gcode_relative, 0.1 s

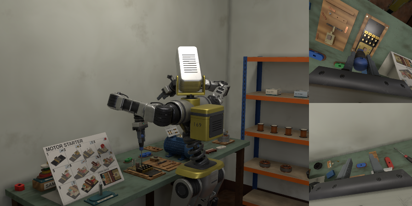R 484 -291 424, 78 0 -62, 0 -100 0, 50. L 412 -12 191, -10 -2 -99, -21 98 0, 32. Base. Camera -972 1449 717, 65 -75 -14, -75 -66 0

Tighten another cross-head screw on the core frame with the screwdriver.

T2 G91 G1 X0.2 Y0.1 Z0.0 A0.0 B0.2 C-12.5 S22.7
